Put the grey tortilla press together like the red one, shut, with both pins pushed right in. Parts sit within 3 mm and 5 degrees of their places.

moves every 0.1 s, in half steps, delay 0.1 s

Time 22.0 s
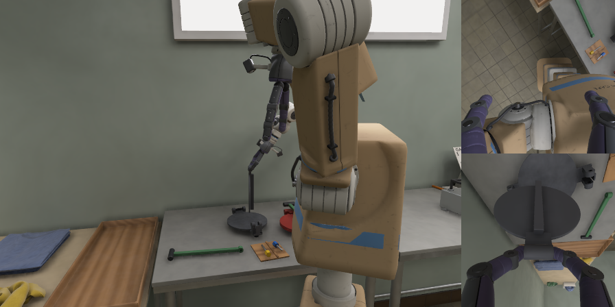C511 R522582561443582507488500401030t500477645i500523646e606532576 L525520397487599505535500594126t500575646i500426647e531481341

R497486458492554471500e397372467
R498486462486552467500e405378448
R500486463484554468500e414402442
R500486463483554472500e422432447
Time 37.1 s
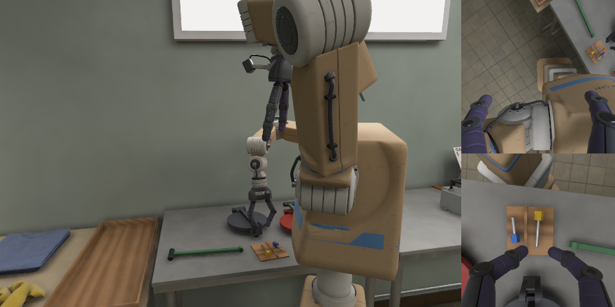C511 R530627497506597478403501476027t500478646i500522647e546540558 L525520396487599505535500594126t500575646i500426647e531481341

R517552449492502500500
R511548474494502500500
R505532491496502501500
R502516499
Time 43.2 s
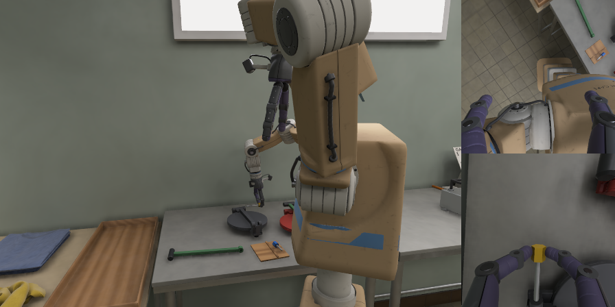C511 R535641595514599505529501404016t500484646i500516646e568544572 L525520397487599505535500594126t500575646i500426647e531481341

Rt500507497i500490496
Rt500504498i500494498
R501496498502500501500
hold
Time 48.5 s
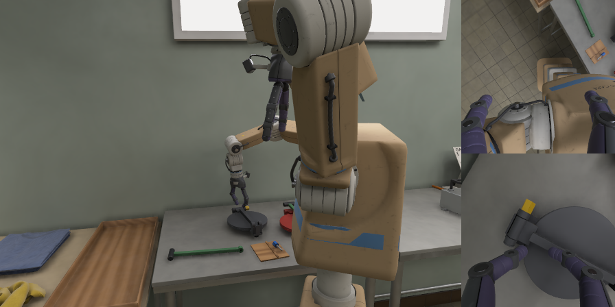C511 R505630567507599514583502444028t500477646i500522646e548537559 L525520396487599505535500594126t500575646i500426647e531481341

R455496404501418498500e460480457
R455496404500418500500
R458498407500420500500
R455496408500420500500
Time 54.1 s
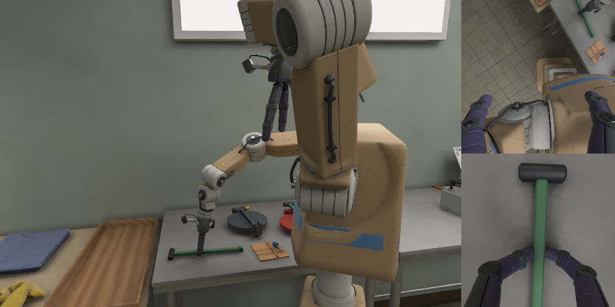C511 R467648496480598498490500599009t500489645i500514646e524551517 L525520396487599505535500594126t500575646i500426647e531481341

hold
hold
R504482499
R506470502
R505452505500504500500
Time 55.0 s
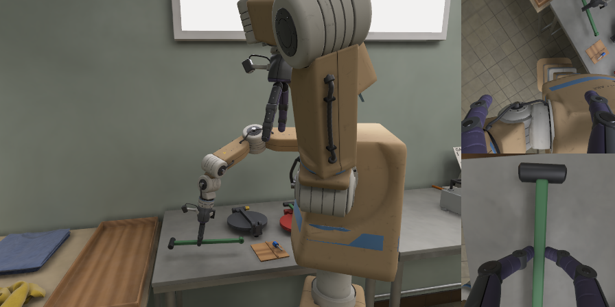C511 R468634499480598500500500600009t500489645i500514646e526539524 L525520396487599505535500594126t500575646i500426647e531481341

R540440557498538499500
R547458569501538498500
R551474577501538498500
R554486580501540498500
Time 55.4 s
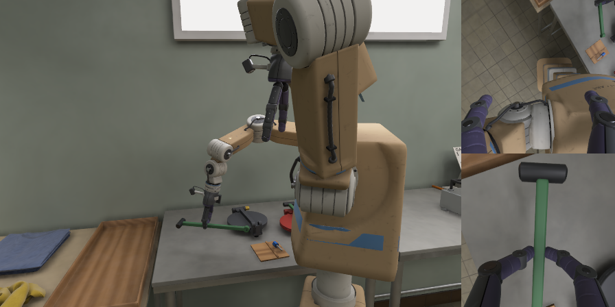C511 R476624511481598505526500597009t500489645i500514646e531533537 L525520396487599505535500594126t500575646i500426647e531481341

R552492579501540498500
R553496577501538498500
R553496577500538500500
R553496577500538500500
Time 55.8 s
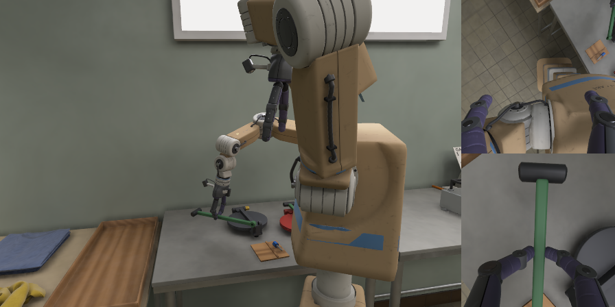C511 R486623527483598510551500586009t500489645i500514646e539533549 L525520396487599505535500594126t500575646i500426647e531481341

R553496577500538500500
R551496577501538498500
R552494575501538498500t500528483i500458470
R550494574500538500500
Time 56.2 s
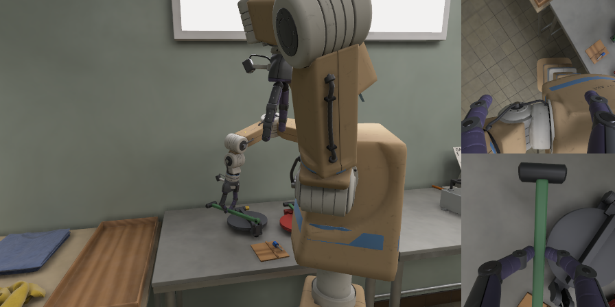C511 R497623543486598514572500569009t500489645i500514646e549533559 L525520396487599505535500594126t500575646i500426647e531481341

R550496574500538500500
R548498572500536500500
R547500569501534498500e539500525
R541504560501530498500e530504519
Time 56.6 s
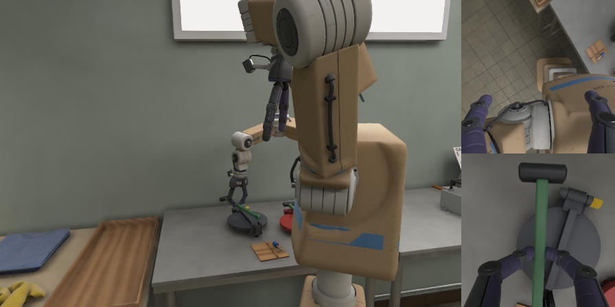C511 R507624559490598517588501547009t500489645i500514646e559534567 L525520397487599505535500594126t500575646i500426647e531481341

R532506547502526501500e521504512
R524510532502520501500
R514508516502512501500
R507504506501506498500
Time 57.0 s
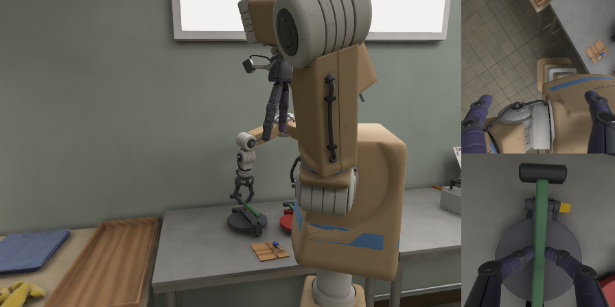C511 R512626568493598518595501532009t500489645i500514646e563535569 L525520397487599505535500593126t500575646i500426647e531481341

hold
hold
hold
hold
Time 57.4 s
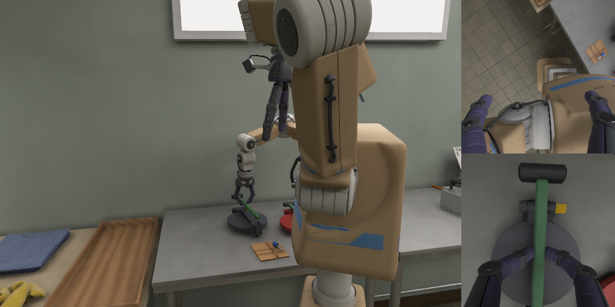C511 R513627569495598519595500530009t500489645i500514646e563536569 L525520397487599505535500594126t500575646i500426647e531481341

hold
R501494496
R500494494
hold
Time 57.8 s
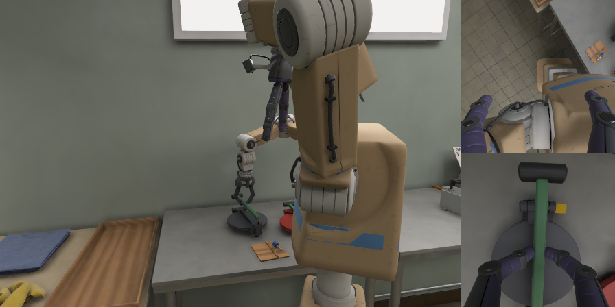C511 R513627569494598519595500530009t500489645i500514646e562536569 L525520397487599505535500594126t500575646i500426647e531481341

hold
hold
R501500496
R499504496
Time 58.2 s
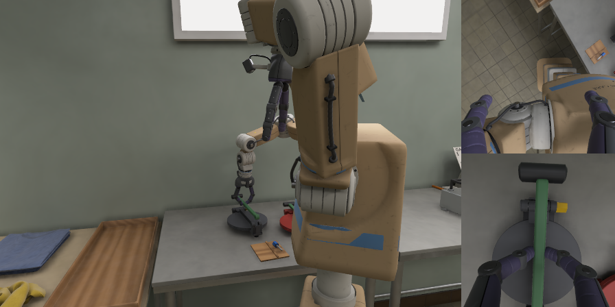C511 R513627568494598519595500530009t500489645i500514646e562536569 L525520397487599505535500594126t500575646i500426647e531481341

R497506495
R499506498
R501506498
R503504497
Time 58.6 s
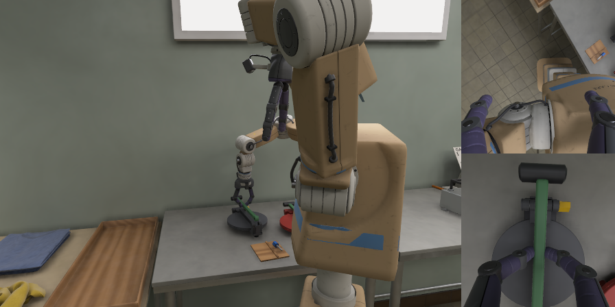C511 R512630568495598519595500530009t500489645i500514646e561537568 L525520397487599505535500594126t500575646i500426647e531481341

R503502497
R504500499
R504500499
R504500499
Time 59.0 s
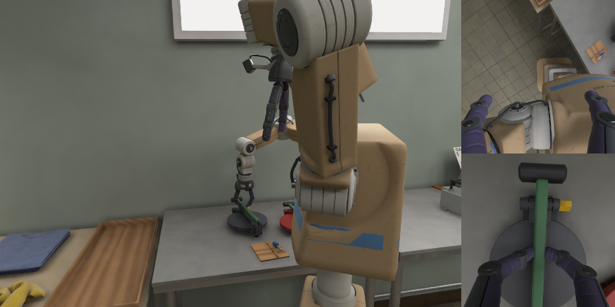C511 R512631568495598519595500530009t500489645i500514646e561538569 L525520397487599505535500594126t500575646i500426647e531481341

R503500497
R499500496
R499504496
R501510498
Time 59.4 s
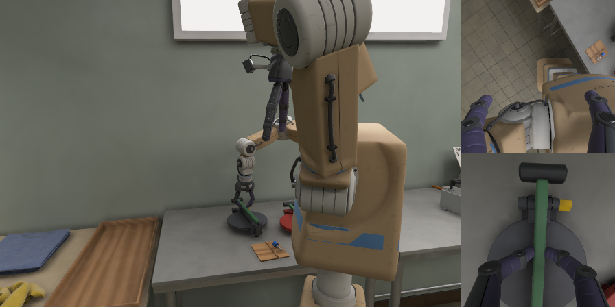C511 R512633568494598519595500530009t500489645i500514646e561539568 L525520397487599505535500594126t500575646i500426647e531481341

R502514499
R501512498
R501506496
hold
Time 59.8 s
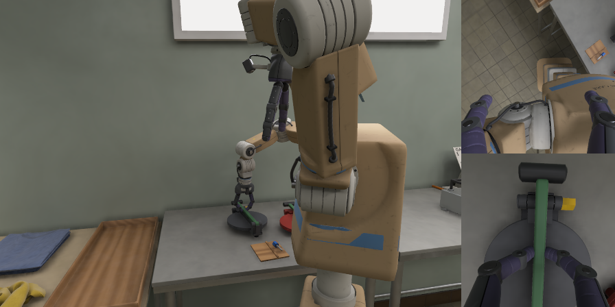C511 R512636568495598519595500530009t500489645i500514645e560541568 L525520397487599505535500594126t500575646i500426647e531481341

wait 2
R502500499t500515493i500475488
Rt500499500i500499500
Rt500498500i500502500
Rt500497500i500503500
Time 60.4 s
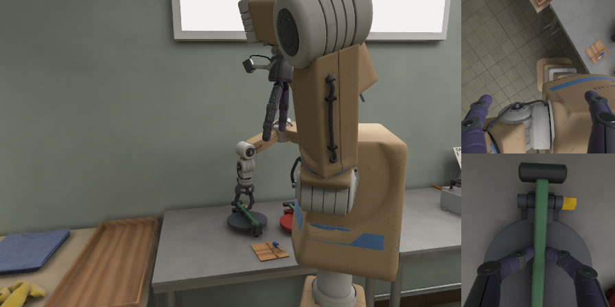C511 R512636568494598519595500530013t500486645i500516646e560541568 L525520396487599505535500594126t500575646i500426647e531481341

Rt500498500i500502500
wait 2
Rt500497500
R501490498t500496500i500501500
R503480497t500497501
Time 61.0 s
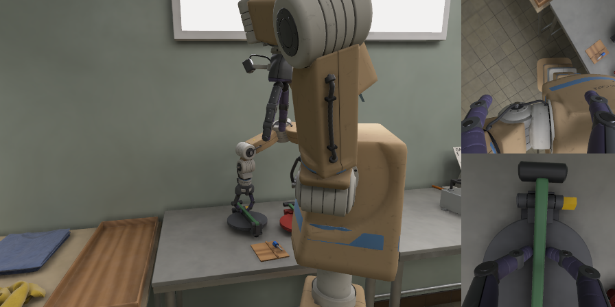C511 R512636568494598519595500530018t500483645i500518646e560541568 L525520396487599505535500594126t500575646i500426647e531481341

R505468489t500498501i500501501
R510456478
R519450462498498499500t500497500i500503500
R531456440494498498500i500503500e505466497
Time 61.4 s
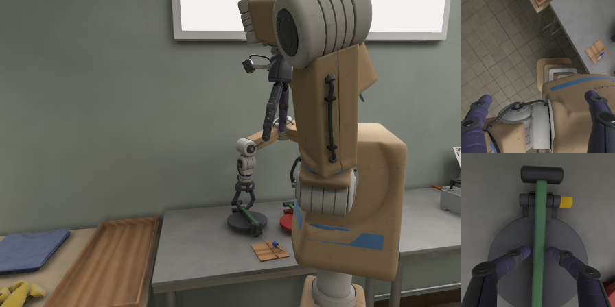C511 R513630565494598519595500531022t500480646i500519647e562537569 L525520397487599505535500594126t500575646i500426647e531481341

R541466420492498498500e500464494
R545478409491498495500e492474491
R548490403491496495500e486486490
R548496403491496495500e476480481
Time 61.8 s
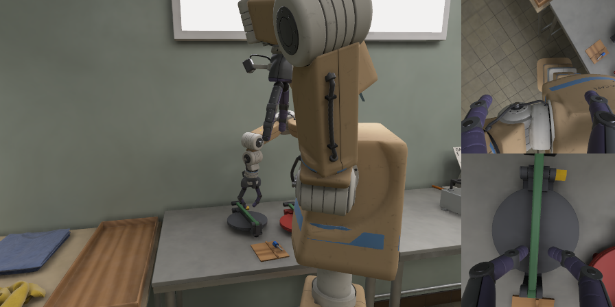C511 R521624549495599514595500532027t500478646i500522647e562531568 L525520396487599505535500594126t500575646i500426647e531481341

R548498403491498495500e469480477
R548498403491498493500
R549500402491496493500
R548504403492496491500
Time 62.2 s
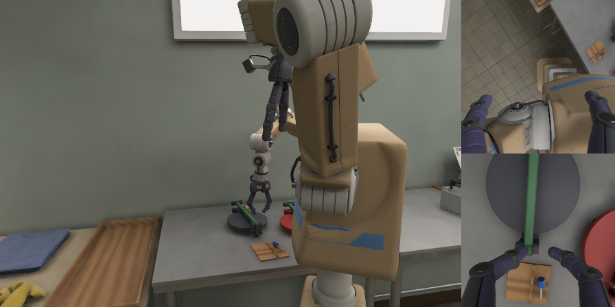C511 R531624529497600509594500535028t500478646i500522647e554528562 L525520396487599505535500594126t500575646i500426647e531481341

R547514409491498493500
R543528414491498495500
R536540431490498497500
R524548451492498500500
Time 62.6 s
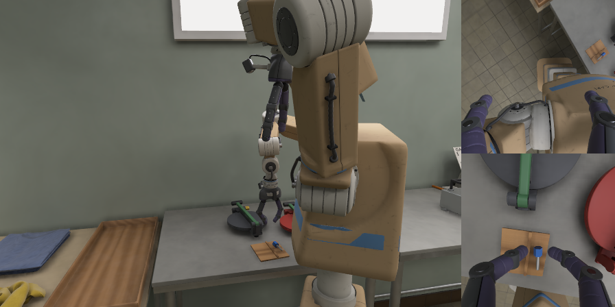C511 R540629510501600503593498537028t500478646i500522647e543533554 L525520396487599505535500594126t500575646i500426647e531481341

R516544473
R509536490498498501500e492532498
R505522497498498501500e501516504
hold
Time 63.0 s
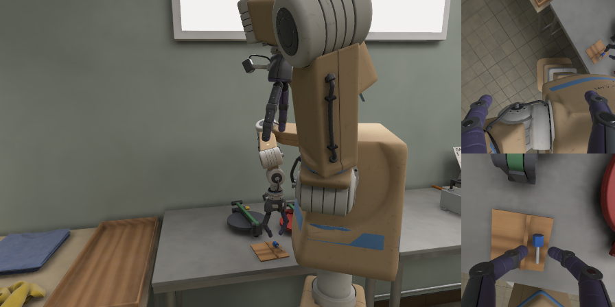C511 R542637506500600501593499538028t500478646i500522647e540541552 L525520396487599505535500594126t500575646i500426647e531481341

hold
hold
R502504499
R505512497
